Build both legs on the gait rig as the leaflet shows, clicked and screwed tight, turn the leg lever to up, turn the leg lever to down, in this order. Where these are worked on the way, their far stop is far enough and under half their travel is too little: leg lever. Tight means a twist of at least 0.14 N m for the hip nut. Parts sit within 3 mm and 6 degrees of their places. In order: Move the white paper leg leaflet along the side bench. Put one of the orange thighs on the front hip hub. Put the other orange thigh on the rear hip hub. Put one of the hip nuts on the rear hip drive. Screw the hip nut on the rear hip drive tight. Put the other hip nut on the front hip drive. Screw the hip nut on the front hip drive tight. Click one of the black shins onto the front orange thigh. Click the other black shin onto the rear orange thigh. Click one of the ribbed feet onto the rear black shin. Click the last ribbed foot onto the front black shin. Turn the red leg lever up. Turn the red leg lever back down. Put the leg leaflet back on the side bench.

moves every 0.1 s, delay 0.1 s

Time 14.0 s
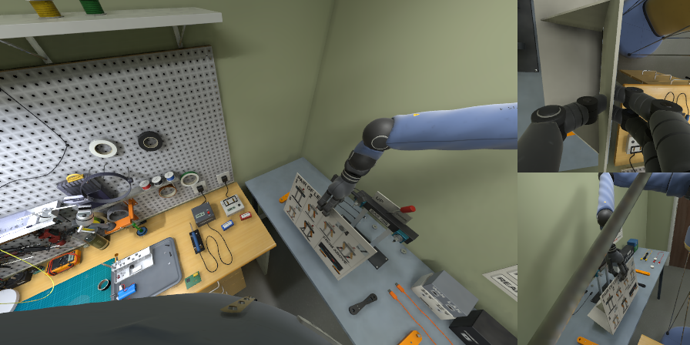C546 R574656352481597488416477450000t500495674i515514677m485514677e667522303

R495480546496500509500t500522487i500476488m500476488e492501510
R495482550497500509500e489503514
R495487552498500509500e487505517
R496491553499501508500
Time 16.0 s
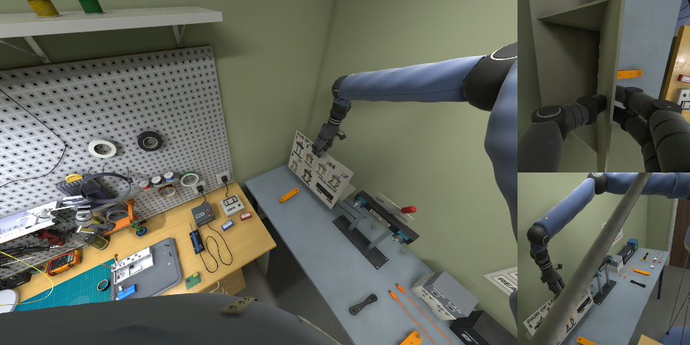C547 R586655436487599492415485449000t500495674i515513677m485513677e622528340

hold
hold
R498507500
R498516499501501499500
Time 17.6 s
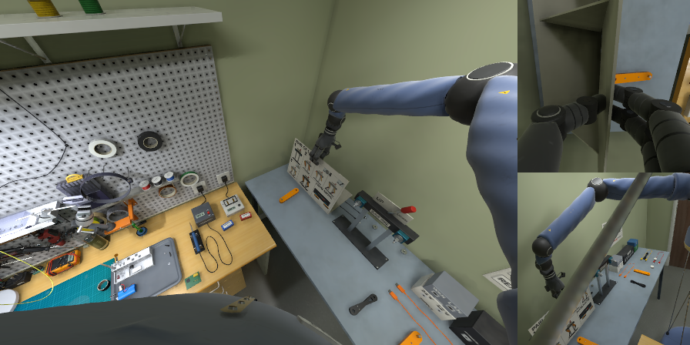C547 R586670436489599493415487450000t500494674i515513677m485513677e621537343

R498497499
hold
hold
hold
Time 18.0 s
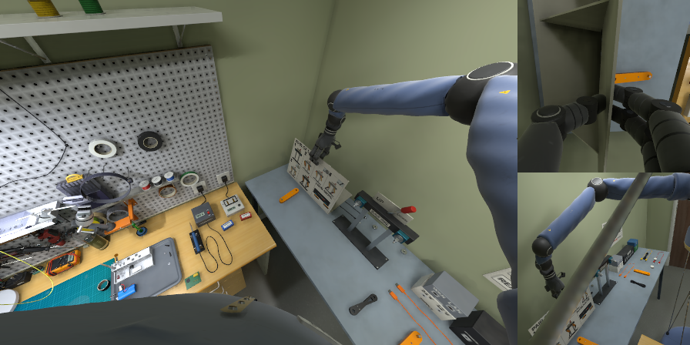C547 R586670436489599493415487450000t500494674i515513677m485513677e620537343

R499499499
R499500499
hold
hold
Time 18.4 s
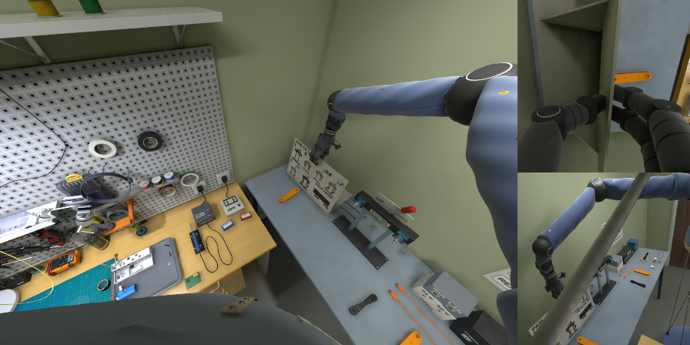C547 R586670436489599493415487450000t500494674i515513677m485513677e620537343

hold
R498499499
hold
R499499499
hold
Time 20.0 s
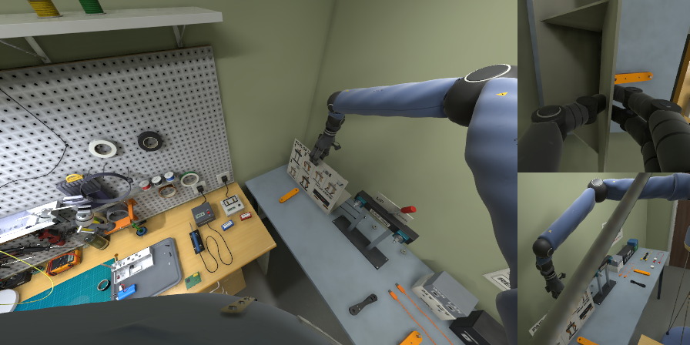C547 R586671436489599493415487450000t500494675i515513677m485513677e621538343

R502499501t500507497i500486493m500486493
R506500503t500505498i500488494m500488494
R510501506t500504498i500490495m500490495
R514502508i500492496m500492496e493518505
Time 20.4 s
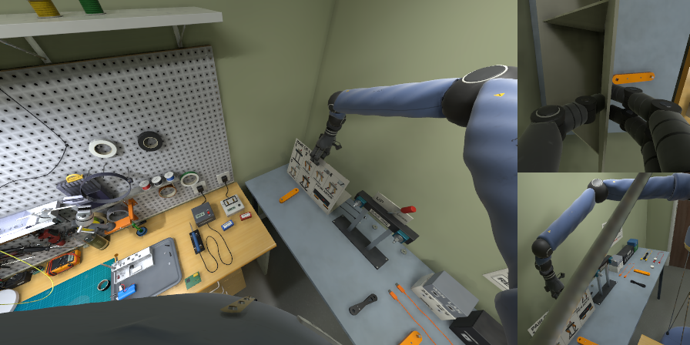C547 R588671437489599493415487449000t500492676i515512677m485512677e620539343

R517504510t500504498i500493497m500493497e492521506
R519505510i500494498m500494498
R518506510t500505498i500495498m500495498
R519507511t500505499i500496499m500496499e484523509
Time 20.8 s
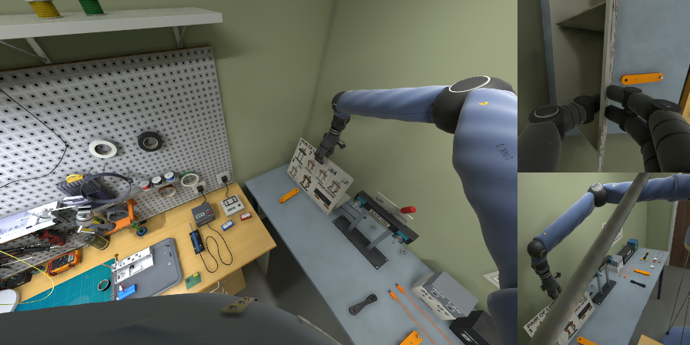C547 R595673442489599493415486450000t500490676i515511676m485511676e618544344

R517508510e483527508
R515508508i500497499m500497499e483525507
R511508506
R509506505t500506497
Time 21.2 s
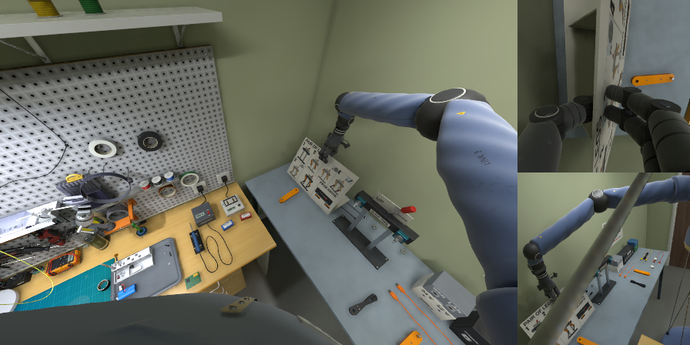C547 R603676446488599493415486450000t500489677i515511676m485511676e614551346

R505505503i500498499
R503502501
R501499499m500498499
hold
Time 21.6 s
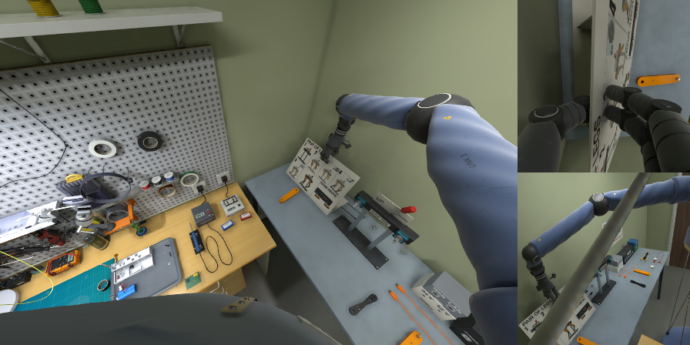C547 R606678448489599493415486449000t500489677i515511676m485511676e611554348

R500499498
hold
R499500498t500505498i500498500m500498500
Rt500502499i500499500m500499500
Rt500499500i500501500m500501500
Rt500498500i500502500m500502500
Rt500497500i500504500m500504500
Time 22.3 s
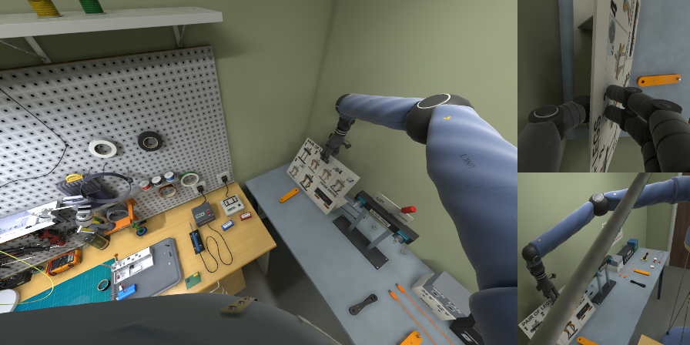C547 R606679448489599493415487449002t500488677i515512676m485512676e611554348

Rt500496500i500505500m500505500
Rt500485500i500513501m500514501
Rt500482499i500516501m500516501
Ri500512501m500512501
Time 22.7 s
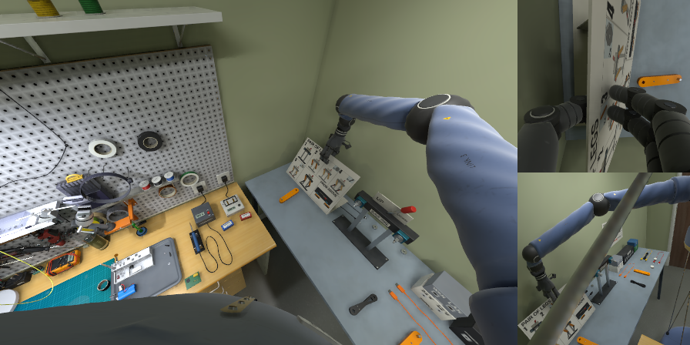C547 R606679448489599493415487449013t500482677i515518677m485518677e611554348

R499498498t500493500m500506501
hold
hold
Ri500501501
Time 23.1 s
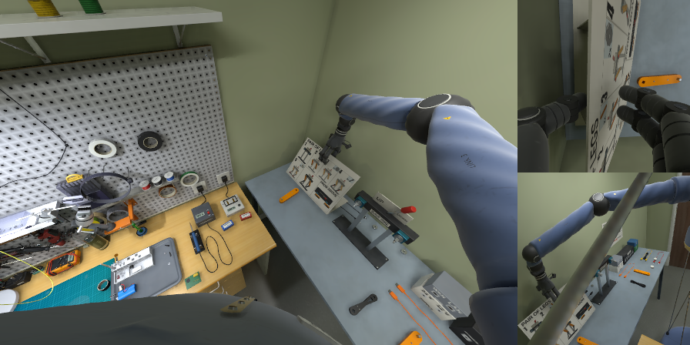C547 R606679448489599493415487449040t500468677i515531678m485530678e611554348

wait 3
R499498498
R499493499
R500486499
R501476499
R503468499
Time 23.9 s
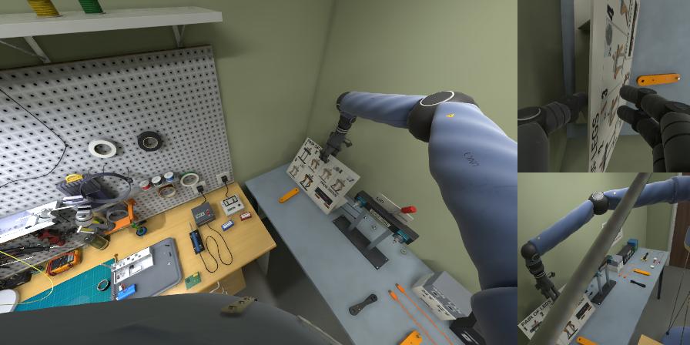C547 R607674448489599493415487449040t500468677i515531678m485530678e612551347

R503462500
R502463501
R501476500
R499490499
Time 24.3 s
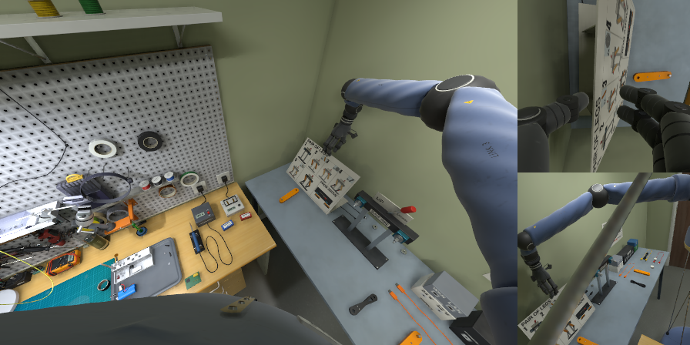C547 R608660450489599493415487449040t500468677i515531678m485530678e612543347

hold
hold
hold
hold
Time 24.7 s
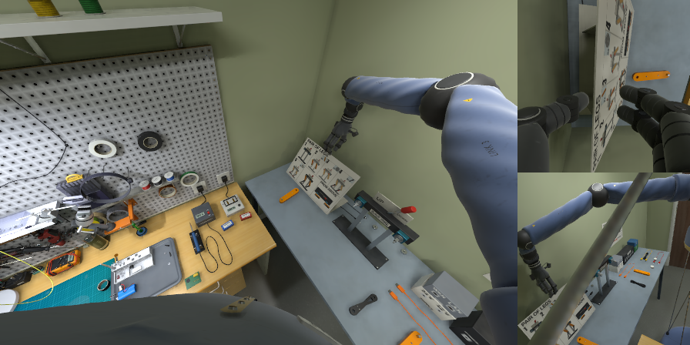C547 R608660450489599493415487449040t500468677i515531678m485530678e612543347

R499498496
hold
R499499497
hold
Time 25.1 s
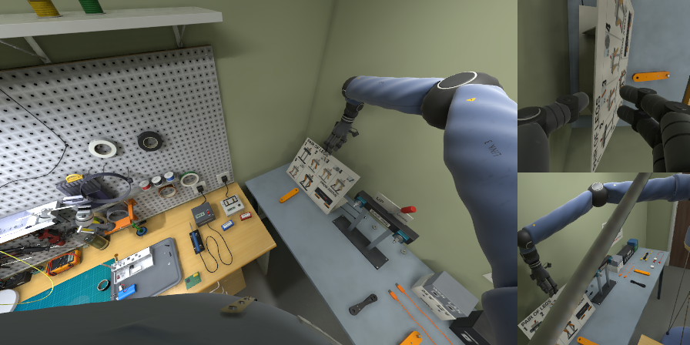C547 R608660449489599493415487449040t500468677i515531678m485530678e613542347

hold
hold
R498498497501496500500t500495500i500504500m500505500
R497498497501492499500
R495499497502489499500
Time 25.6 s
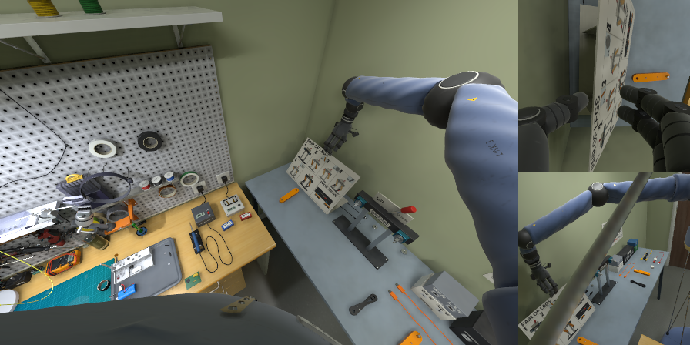C547 R608660449490599493418488445046t500465677i515533678m485533678e613541346

R492499498502486498500
R490499497502484498500
R485500496503483498500e494502502
R483503495503482499500e498504501
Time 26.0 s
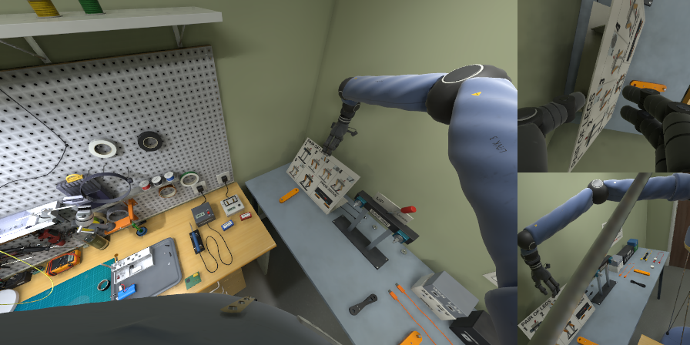C547 R604661448493600494432491428049t500463677i515534678m485535678e614539346

R482504495502482499500e494505503
R480507495502482499500e491506504
R478508495502482499500e492509504
R477511494501482499500e494511504
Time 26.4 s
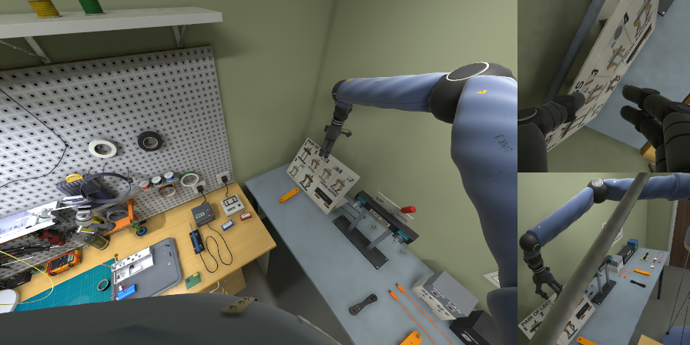C547 R597664447496600496453494412049t500463677i515534678m485535678e614538346

R477513493501482500500e490509505
R477519492501482500500
R477521493501482500500e492516505
R477525492501482500500e492522505
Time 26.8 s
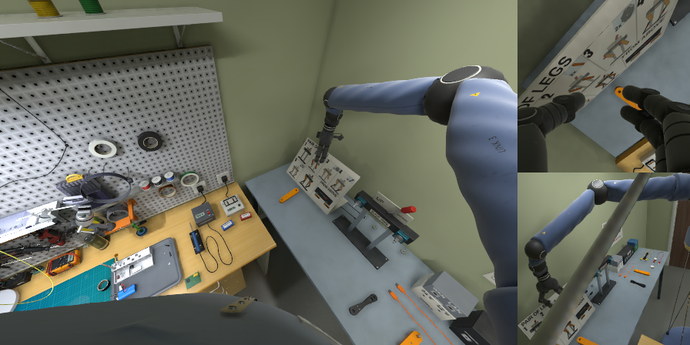C547 R588672444498600496478496403049t500463677i515534678m485535678e612541347

R479528492501482500500e492523505
R480532491501482500500
R480535490501482500500e491526505
R481537490502482500500e495531503
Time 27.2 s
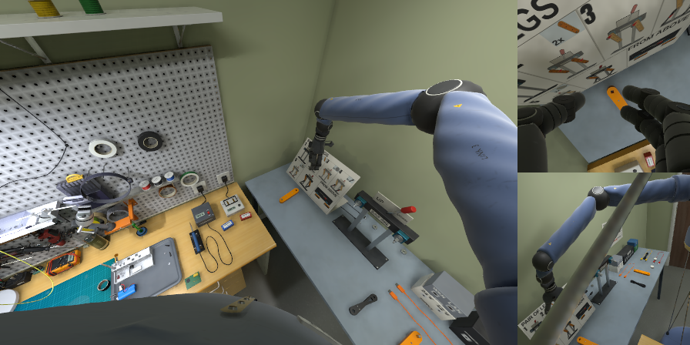C547 R580685441499600497505497400049t500463677i515535678m485535678e609549348

R482539488502482500500
R483541488502482500500
R482542487501482500500e491535501
R481540486501482500500e493535499
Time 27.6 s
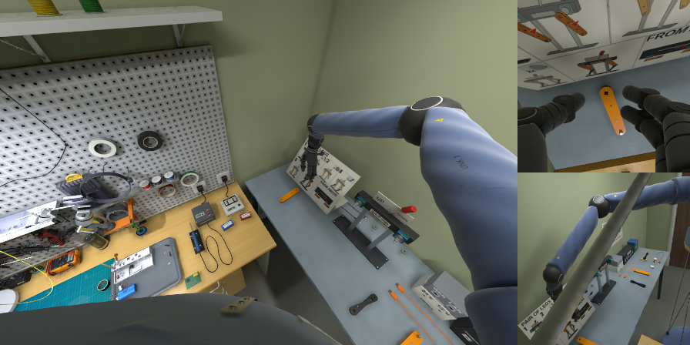C547 R573703436499600498531498405049t500463677i515535678m485535678e608560349

R480538485502482500500
R478531485502483500500
R478523486502485500500e495521499
R483515489501487499500e495521499
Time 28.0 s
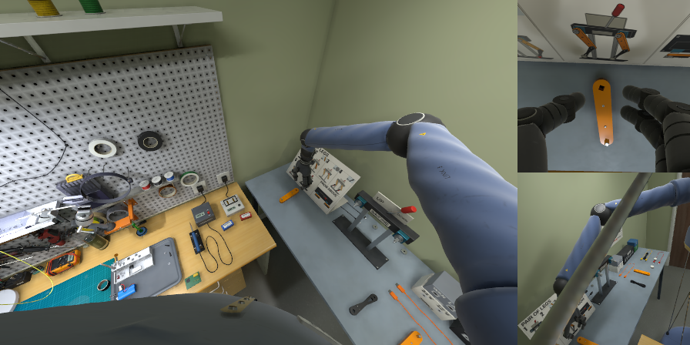C547 R566716431500600499551500414049t500463677i515535678m485535678e606567349

R488511492500490499500e492515500
R493505497500495500500e492507501
hold
hold
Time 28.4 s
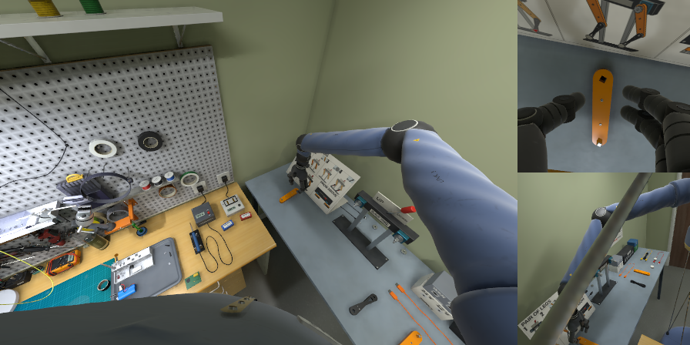C547 R562720429500600500561500421049t500463677i515535678m485535678e605572349

hold
hold
R499498499
R499498500
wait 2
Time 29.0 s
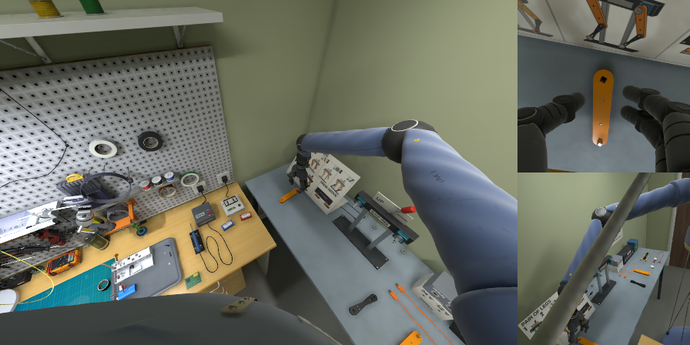C547 R562720429500600500561500420049t500463677i515535678m485535678e605572349

hold
R498509499
R497519499
R497524499501499499500
R497521500
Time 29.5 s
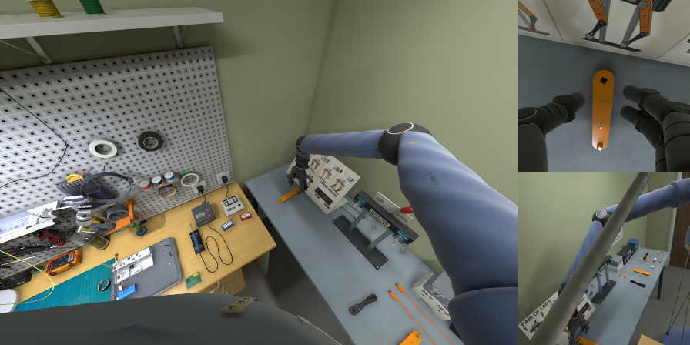C547 R561725429500600499561500421049t500463677i515535678m485535678e602577349

R498519499
R499515499
R499511499
R499507499
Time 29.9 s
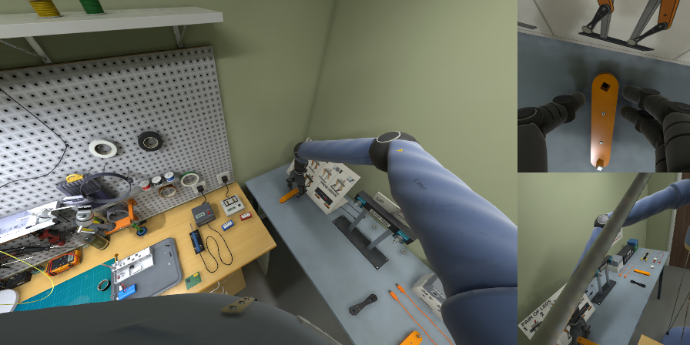C547 R561733429501600500561500421049t500463677i515535678m485535678e599581348

hold
hold
Ri500501500
hold
